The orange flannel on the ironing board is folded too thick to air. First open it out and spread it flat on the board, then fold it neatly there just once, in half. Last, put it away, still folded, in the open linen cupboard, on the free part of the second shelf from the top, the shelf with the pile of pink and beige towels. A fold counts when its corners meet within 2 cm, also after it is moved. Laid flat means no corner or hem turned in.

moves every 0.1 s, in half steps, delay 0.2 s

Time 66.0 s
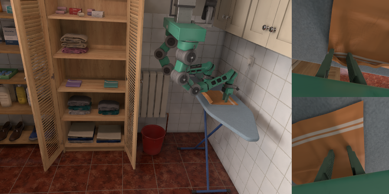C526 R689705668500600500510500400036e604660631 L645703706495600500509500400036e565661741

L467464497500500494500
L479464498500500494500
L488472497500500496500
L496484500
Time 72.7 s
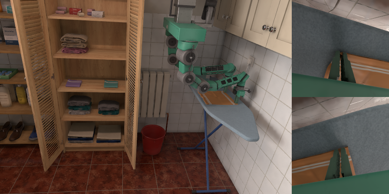C526 R711706661500600500510500400006e621655633 L704706715500600500510500400006e612654731

R500500500500500500495
hold
hold
R500492500500500500520
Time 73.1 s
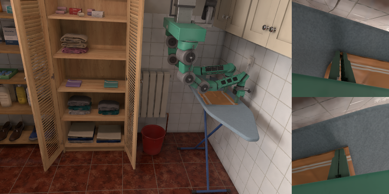C526 R711706661500600500510500400000e621655633 L704706715500600500510500400006e612654731

R501484498500500500536
R500484496
R500490494
hold
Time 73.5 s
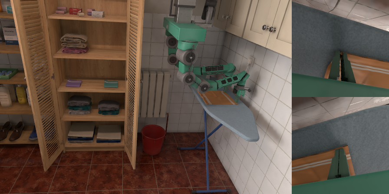C526 R711703660500600500510500401002e621654633 L704706715500600500510500400006e612654731

R501498498
hold
hold
hold
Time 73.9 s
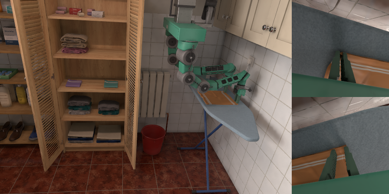C526 R711703660500600500510500400032e621654633 L704706715500600500510500400006e612654731

hold
R499500502
R500500506
R501500509
R501502509
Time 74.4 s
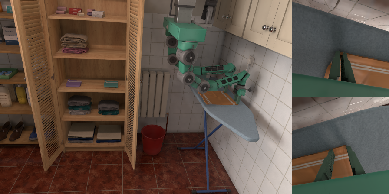C526 R711703660500600500510500400036e621654633 L704706715500600500510500400006e612654731

R500504504
R499506502
R500506500
R500508500
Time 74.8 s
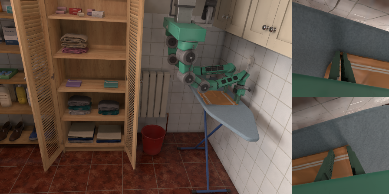C526 R711704661500600500510500400036e621654634 L704706715500600500510500400006e612654731

R500508500
R500508500
R500508500
R500500500 L500500500
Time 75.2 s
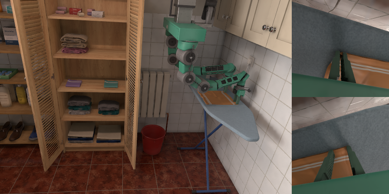C526 R711705661500600500510500401036e621654634 L704706715500600500510500400006e612654731

hold
hold
hold
hold
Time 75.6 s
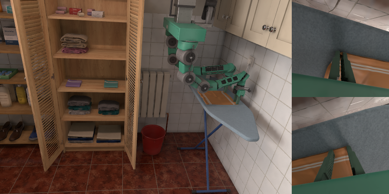C526 R711705661500600500510500401036e621654634 L704706715500600500510500400006e612654731

hold
R499502502500500500488
R498504504
R500506506500500500490
R498506510
R498508510500500500490
R499508508500500500490
R499508508500500500490
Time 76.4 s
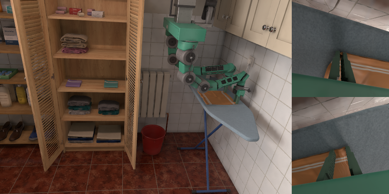C526 R711706663500600500510500401024e621654634 L704706715500600500510500400006e612654731

R499508508500500500490
R498508506502500501490
R497506501500500500490
R499504497500500500493
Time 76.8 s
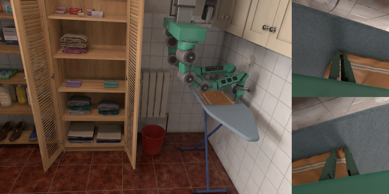C526 R711706664500600500510500401017e622654635 L704706715500600500510500400006e612654731

R498506499500500500493
R498506499500500500493
R498504499500500500495
R499504497500500500495
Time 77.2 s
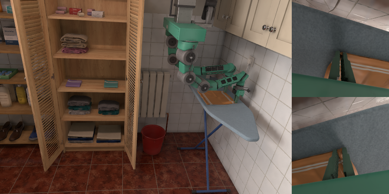C526 R711706664500600500510500401009e621655635 L704706715500600500510500400006e612654731

hold
hold
R498502499
hold
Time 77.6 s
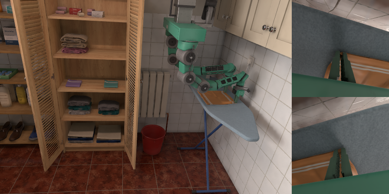C526 R711706664500600500510500401006e621655634 L704706715500600500510500400006e612654731

hold
R496492498499500497500 L496492500501500498500
R492480499500500496500 L494480500500500494500
R487462499499500491500 L488462497502500490500
R481448499500500485500 L483448495502500486500
R473434498502500479500 L473438493502500479500
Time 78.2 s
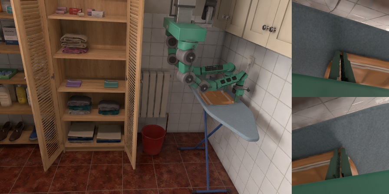C526 R709704664503600500510500400006e618655634 L704703715503600500510500400006e609655732

R460436497501500477500 L459438494503500477500
R450440495502500475500 L449442492504500474500
R444450494503500471500 L444450490503500471500
R438462492502500468500 L437464491503500471500
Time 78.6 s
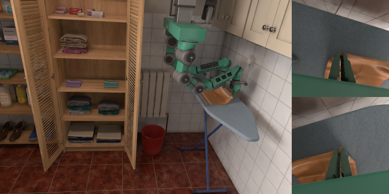C526 R701689663521598502510500400006e605659630 L695688713522598502510500400006e595659733

R434472492502500468500 L434472492502500468500
R437480491503500471500 L437480491503500471500
R441486491502500475500 L441486491502500473500
R459492494501500481500 L457492493501500481500
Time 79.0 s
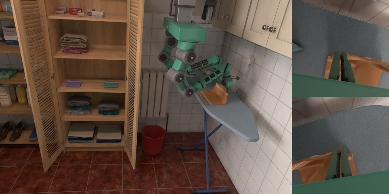C526 R690682662541591504510500400006e583664622 L683682711541591504510500400006e574664737

R476494496501500487500 L473496498501500487500
R490496498 L492496499
hold
hold
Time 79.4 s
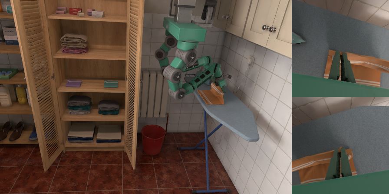C526 R681681660552586505510500400006e573665616 L675680710552585505510500400006e563665742

hold
hold
hold
hold
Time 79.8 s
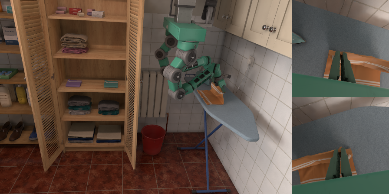C526 R681681661552586505510500400006e573665617 L675680710552585505510500400006e563665742

hold
hold
hold
R494504500500500496500 L494504500502500496500
R486510498499500491500 L485510500501500492500
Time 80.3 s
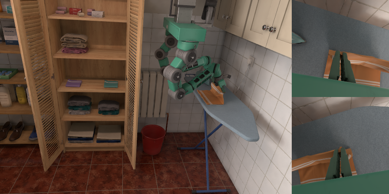C526 R681681660551586505510500400006e573665617 L675680710552585505510500400006e563665742

R470518499502500486500 L470518499502500486500
R462524497502500479500 L460524497502500479500
R454530496502500473500 L454530496504500476500
R450532495503500471500 L451534497502500473500
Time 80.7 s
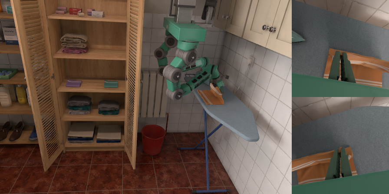C526 R677683660558581505509500400006e562664609 L671683710558581506510500400006e553665748

R452534496502500473500 L454534496502500473500
R460534499502500475500 L460534497502500475500
R468536498503500477500 L468536498503500477500
R473536498502500479500 L473536498502500479500
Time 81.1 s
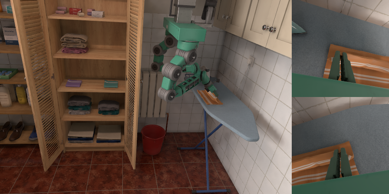C526 R667690659573568506509500400006e549657592 L661690709573568507510500400006e540660763

R476532496501500483500e498490452 L476534496502500484500e497488529
R479528498502500486500 L479528498502500486500
R486520498502500490500 L486518498500500489500
R490512498500500494512 L489512500500500494512
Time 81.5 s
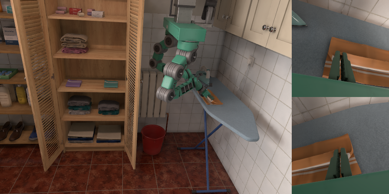C526 R661698659582556508509500400005e548654581 L655698708582557508509500400006e539657773

L496504500
R498502495500500500527 L497500503501500498526
R497498490 L495498507500500500500
R495496487 L494496510
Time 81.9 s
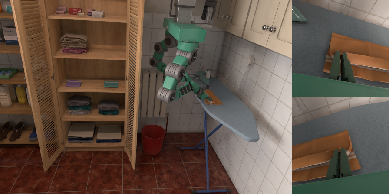C526 R659699658584554508509500400005e549653579 L653699708584554508509500400006e540656776

R491494485 L489496515
R488494482500500500518 L482496517500500500516
R477494482 L473494513
R467490485499500502500 L466490510501500503500
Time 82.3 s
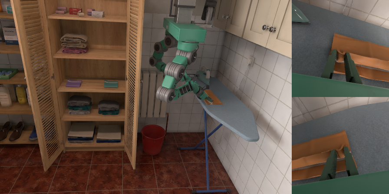C526 R658699656584554508509500400030e546650577 L651699711584554508509500400033e537653778

R464482487498500516500 L464482505499500517500
R463472491496502531500 L462470502498498532500
R467452495497502538500e496492505 L468452500497498540500e484516476
R477442499497500538500 L477442499496500537500e487530458
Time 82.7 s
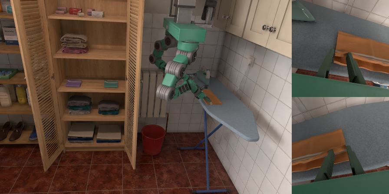C526 R650695652577563507509500400036e545645572 L643694712577564508510500400036e537649782

R490458498498498525500e483524541 L489456495497502523500e495518465
R497482501
L499500502501500503500
hold
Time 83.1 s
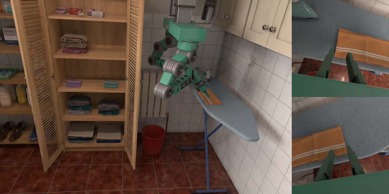C526 R647687652565576506509500400036e542647578 L640686712565576506509500400036e535652777

hold
R508504501499500508500 L507504503499498508500
R520508499498500516500 L519508506499498517500
R539512501497500529500 L538512507497500529500
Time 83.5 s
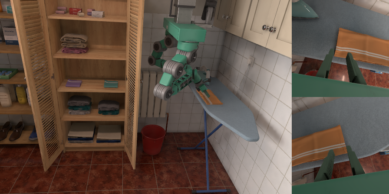C526 R647687652564576506509500400036e542648580 L640686712564577506509500400036e535653775

R551516502496500542500 L552516510497500540500
R562516502497500549500 L562516512496500548500
R566516501496500552500 L566516512494500552500
R565516499495500554500 L566516512494500552500
